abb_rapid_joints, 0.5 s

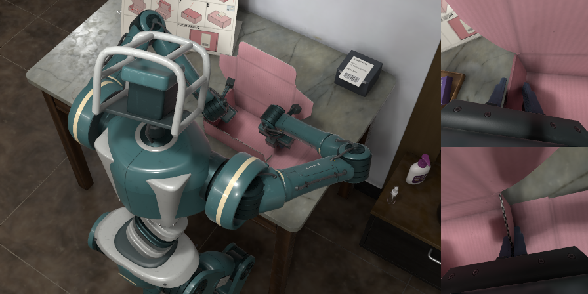R joints 79 35 -105 110 -124 71 -95, 449 -121 17, 30 -1 -95, -3 -100 0, 3. L joints 96 14 -129 113 44 -83 104, 463 108 52, 64 28 -72, -4 -92 -39, 35. Torso joints 347. Base. Camera -570 -594 1569, 48 33 -82, 55 -83 -1
T_ROB_R: MoveAbsJ [79.1,35.4,-105.0,109.5,-124.3,71.1,-94.8], vmax, fine, tool0;
T_ROB_R: g_MoveTo 2.7;
T_ROB_L: MoveAbsJ [96.1,14.1,-128.6,113.0,44.3,-83.3,103.7], vmax, fine, tool0;
T_ROB_L: g_MoveTo 34.7;
Set_torso [347.1];
Set_base [0.0,0.0,0.0];

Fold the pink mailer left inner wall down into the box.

T_ROB_R: MoveAbsJ [78.4,35.0,-105.6,108.6,-124.4,70.4,-95.5], vmax, fine, tool0;
T_ROB_R: g_MoveTo 3.9;
T_ROB_L: MoveAbsJ [92.5,15.9,-129.0,112.2,39.9,-86.5,102.1], vmax, fine, tool0;
T_ROB_L: g_MoveTo 40.0;
Set_torso [347.9];
